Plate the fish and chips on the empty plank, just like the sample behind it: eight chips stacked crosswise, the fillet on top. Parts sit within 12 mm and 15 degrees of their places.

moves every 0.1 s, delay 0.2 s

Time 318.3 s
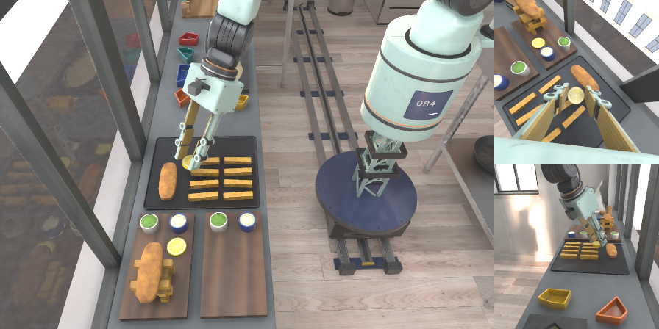C550 R462675404464586465429499571044e535493449

R531494453
R532494454
R532495454
R531496454
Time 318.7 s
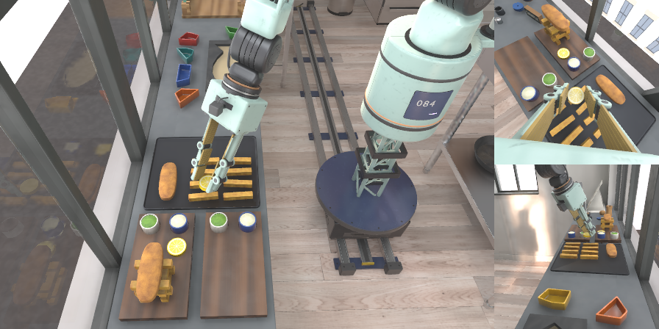C550 R475673383464586465429499571044e546490435

R531498454
R530504455
R528510458
R521516468
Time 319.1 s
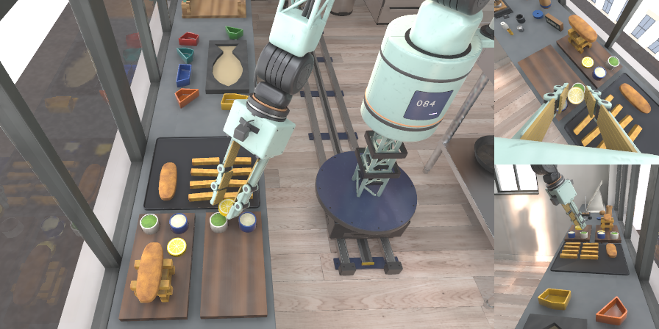C550 R489671363464586465429500571044e556490421

R514517480
R507514490499499500500
R504509495
R502504498
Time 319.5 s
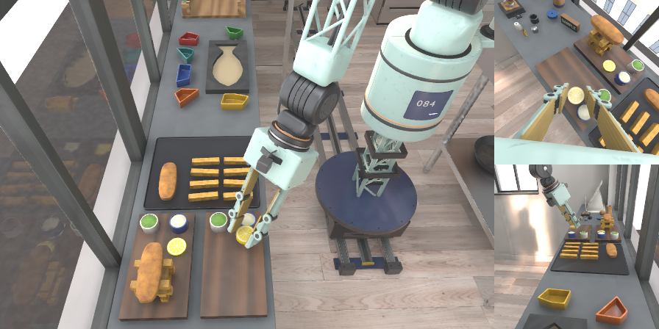C550 R497677351464586465429499571044e559495412

hold
hold
hold
R500506499
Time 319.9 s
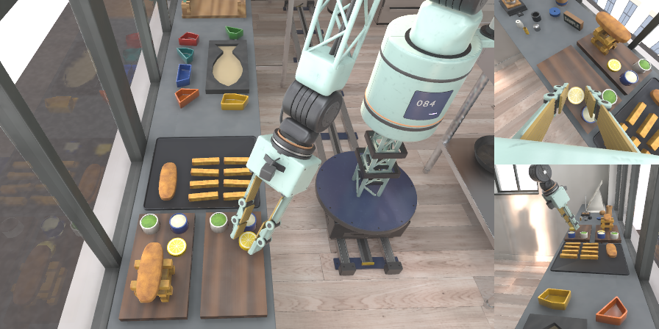C550 R498680350464586464429500570044e559497411

R500513499
R500514499
R500509500
R500504500
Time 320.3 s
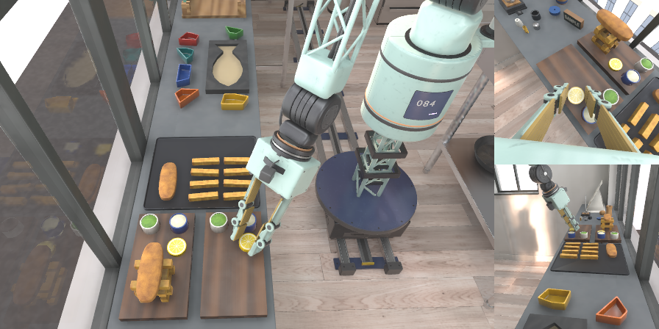C550 R498683349465586464429500570044e557500409

R500503500500500500515
hold
hold
hold
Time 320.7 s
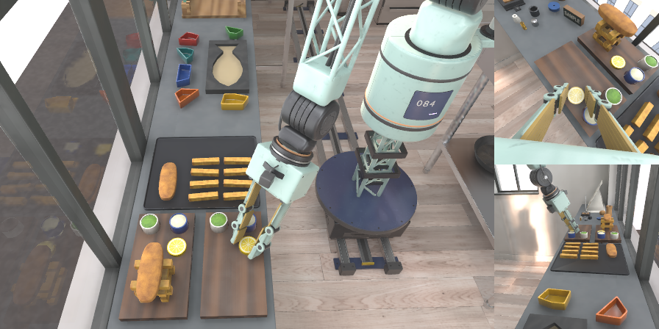C550 R498685349464586464429500570044e556501408

hold
hold
R502490502499501501500
R503481507499503501500
R503475520499509501500
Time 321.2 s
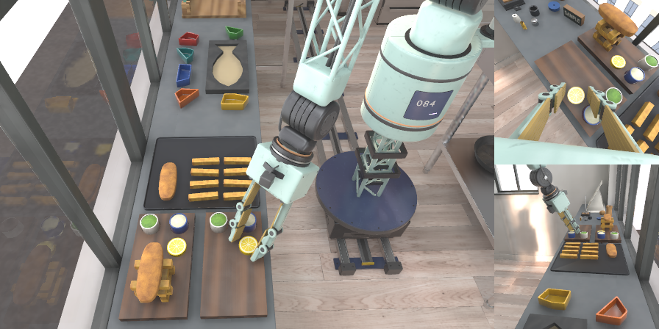C550 R498685349464586464429500570059e557500409

R500478531499515501463
R498484538500518501500
R496492540501519500500
R494499539501520500500
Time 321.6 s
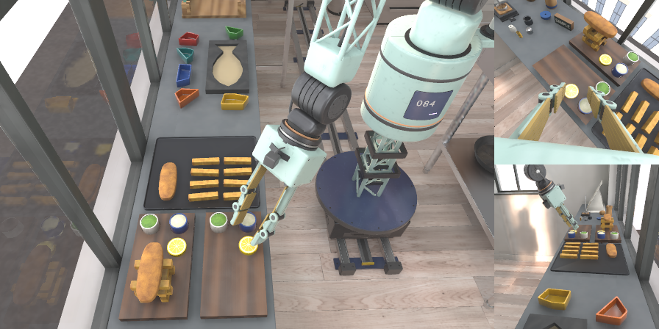C550 R499675359458585468441501581056e562491414

R495502537502520500500
R496505535502520499500
R495508533502520499500
R496511529502519500500
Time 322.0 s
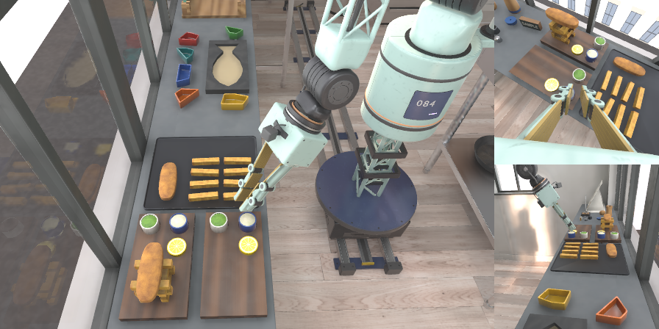C550 R497674374452585479462501593022e563489416

R498513522502516500500
R498512515502511500500
R498509509502506499500
hold
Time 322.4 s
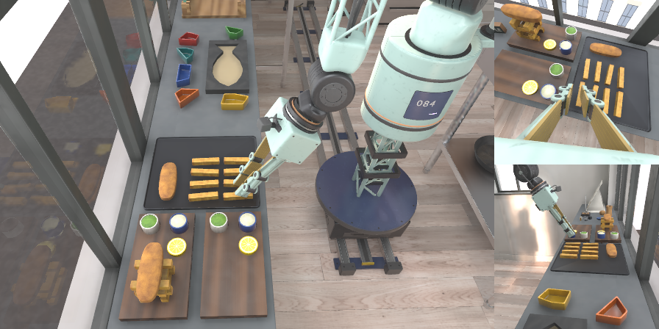C550 R495678386449586492488501599022e561491415

hold
hold
R498509502
R495518504500501500500
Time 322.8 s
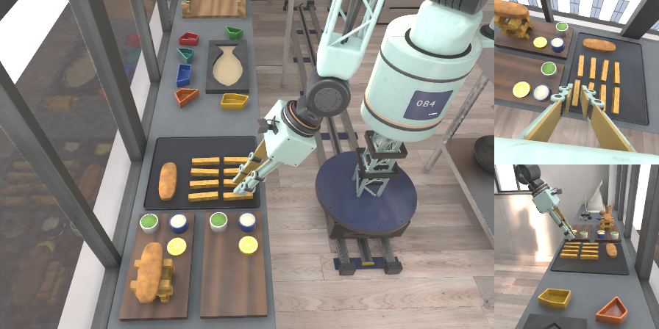C550 R495680388450586496493500600022e560493413

R494521503
R495517501
R497510500
R498505500500500501491
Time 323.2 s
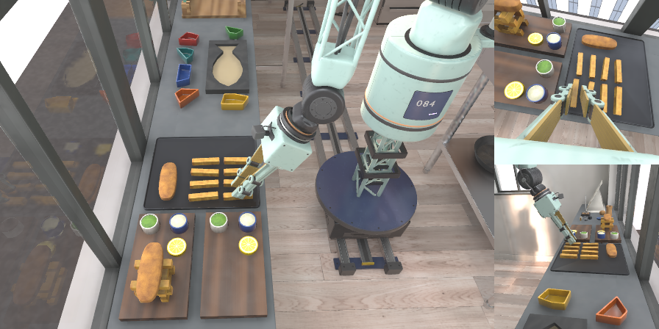C550 R493686389450586497494500600022e556498411

R500501499
R500501499
hold
hold
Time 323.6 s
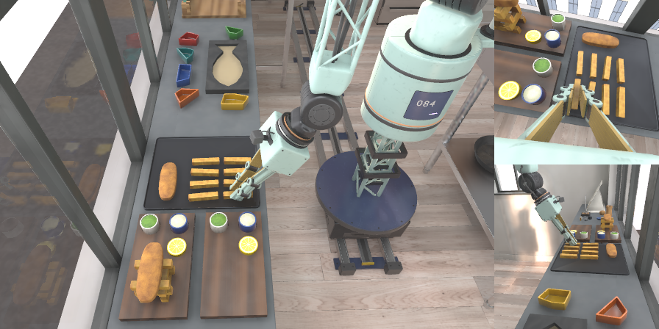C550 R492689389449586497494500600015e554501410

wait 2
R500491500500499500500
R499480498500496500500
R498470488500489496500
R497468476501483493500
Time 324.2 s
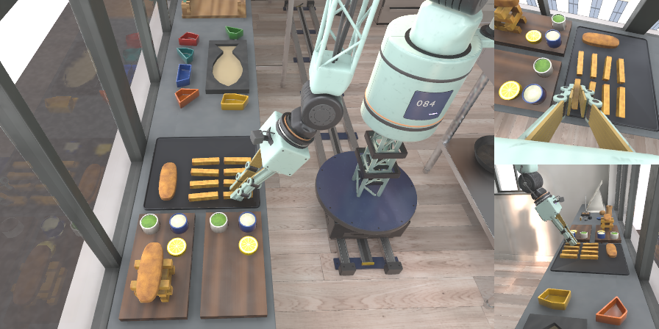C550 R492686389449586496492500600015e556497412

R495477469501481493500
R495488466501480494500
R494496466502478494500
R495497467501477495500
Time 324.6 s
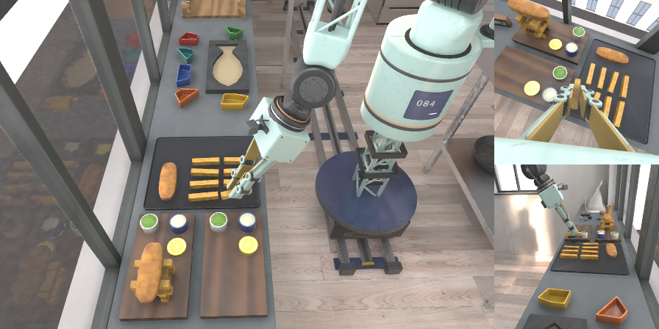C550 R491675379458590487469499595015e559490419

R494498466500476497500
R493499466500475498500
R493497466500474498500
R492495467499474499500
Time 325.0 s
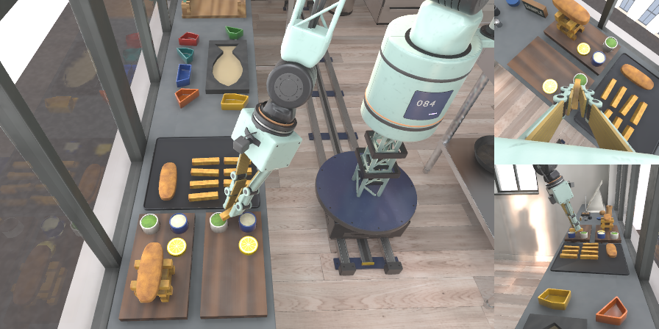C550 R489676365469592477438499579015e555493419

R493496467498475500500
R494498467497475501500
R493499466495474501500
R492500465494474501500
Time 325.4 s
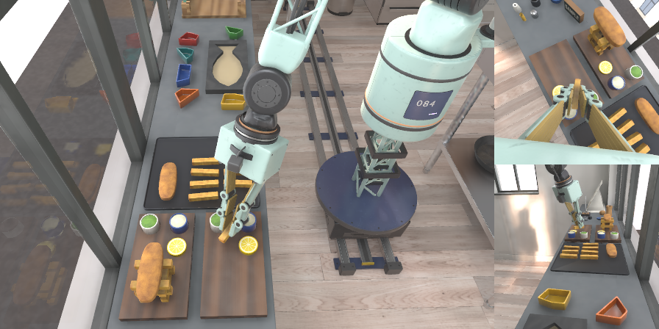C550 R488675354479593469416499555015e552496419

R493502463492474501500
R494505464491476501500
R495507470492481500500
R496506478493488500500
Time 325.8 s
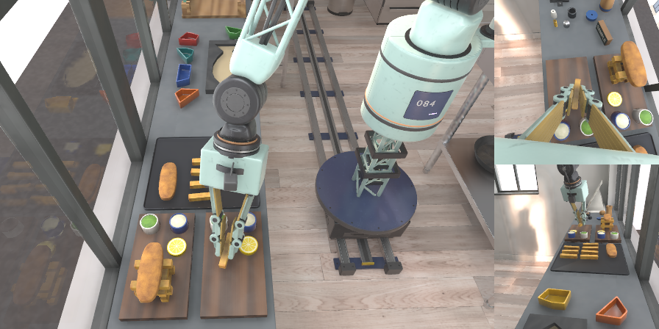C550 R485676340491591459402500519015e546503418

R498505486494494500500
R498503492496497500500
hold
hold
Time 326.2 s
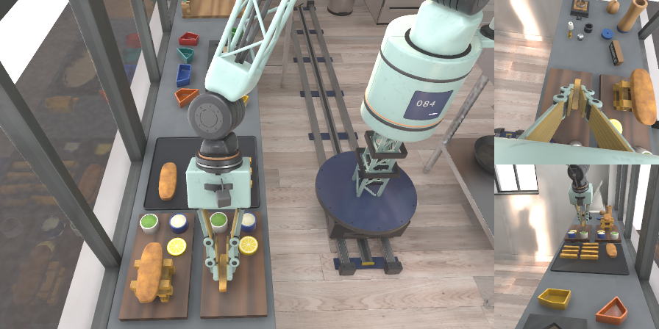C550 R484679330501587450400500499015e539512416

hold
R500500500
R500504499
R500510497
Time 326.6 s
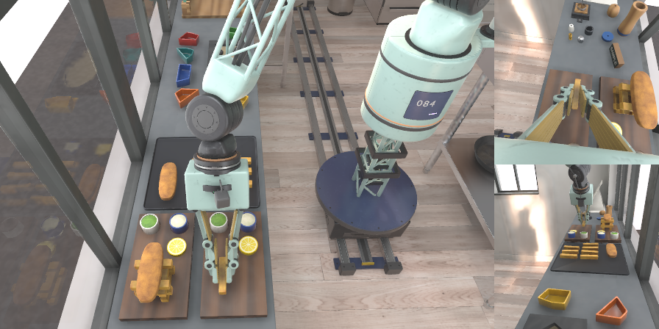C550 R484679329501586449400500498015e539512416

R500515496
R500513498
R500509500
hold
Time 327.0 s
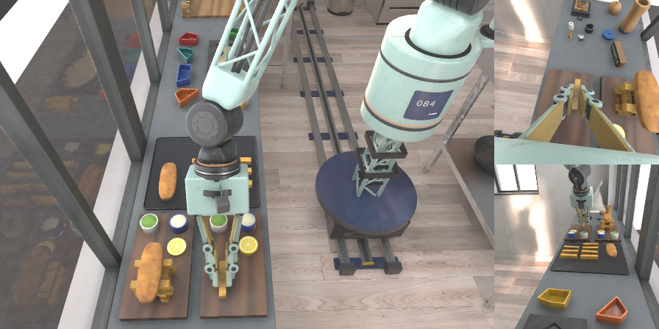C550 R484684328501586449400500498015e538516414

R500502500500500501507
hold
R500501500500500500500
hold
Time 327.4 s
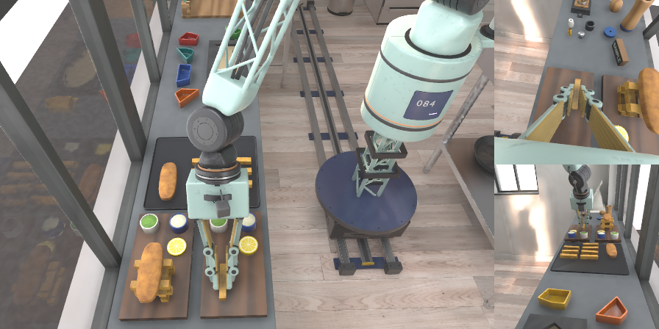C550 R484685328501586449400500498020e537517413

hold
hold
R500491503500502500500
R499482508500505500500
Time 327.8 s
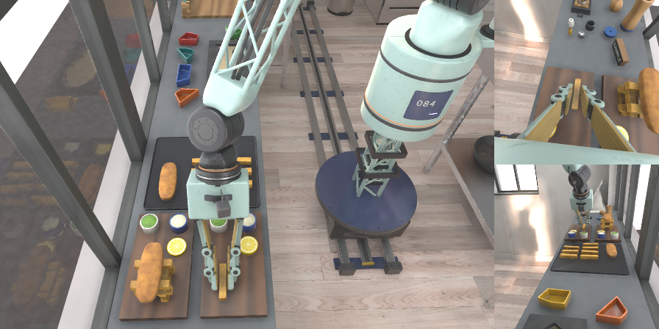C550 R484685328501586449400500498022e537517413

R497477521502514500500
R494480532505522499504
R493486539506526499500
R491494542506527498500
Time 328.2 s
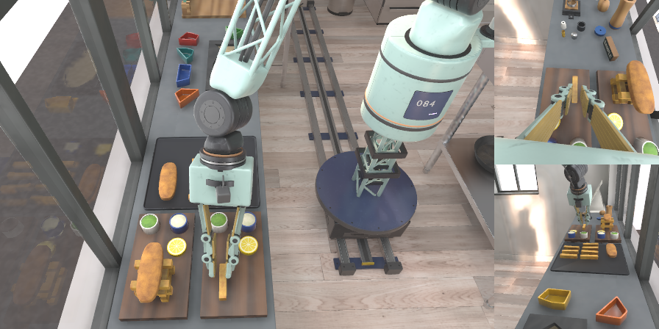C550 R482677336492587452402500518022e542506418

R491500542506528498500
R492502541505529498500
R494502539504529499500
R493504539503529499500
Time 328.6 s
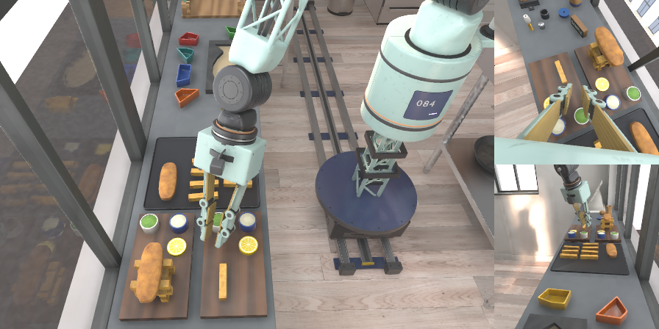C550 R478675354477590464417501556026e547498422

R494505539502530500500
R495506541502530501500
R495507539502529502500
R495508537501527503500
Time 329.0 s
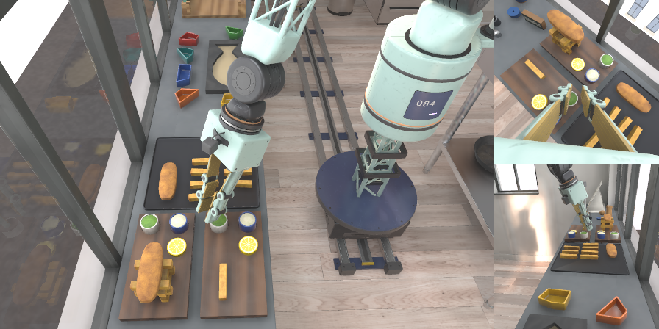C550 R474675370466591478449502586026e549495424

R495510533501524503500
R496510529501520503500
R497509521501515503500
R498508514501509502500
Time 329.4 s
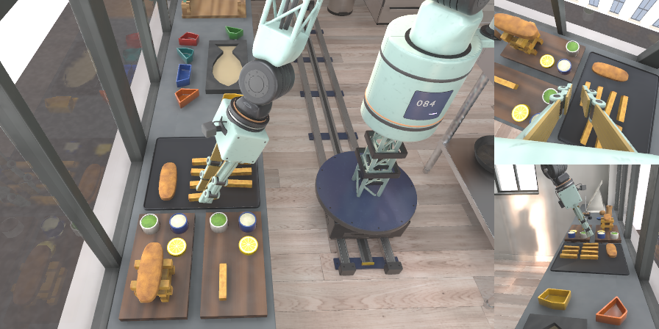C550 R472678384457590491481501598026e548496423

R499505507
hold
hold
R500501500501501500500
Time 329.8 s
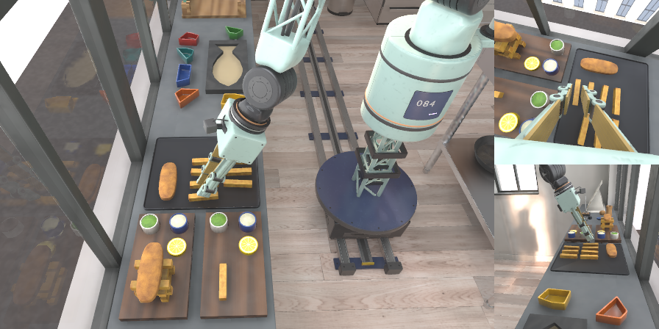C550 R471680388455589494489501599026e548497422

hold
hold
R498509501
R496517501
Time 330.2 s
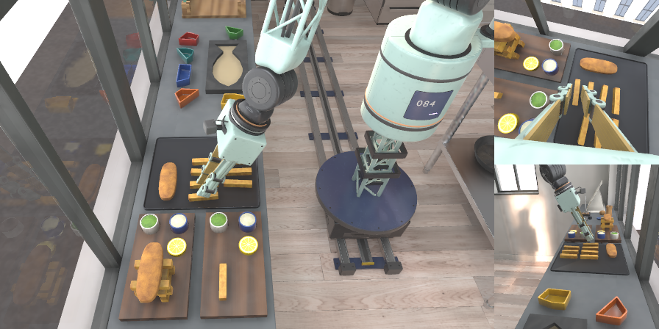C550 R471680388455589496490500600026e548497422

R494520500
R495515500
R497509499
R498504499500499500488
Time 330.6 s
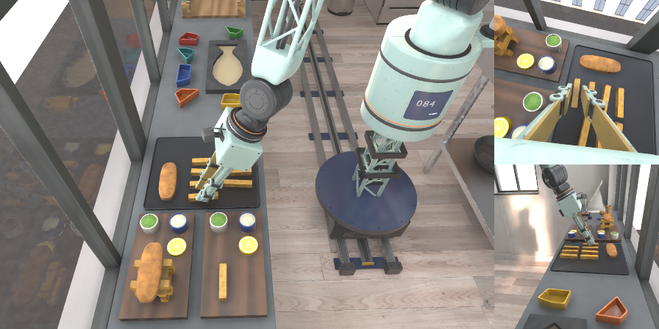C550 R469687388455589496490500600026e543503420

R500501500
R500501500
hold
hold
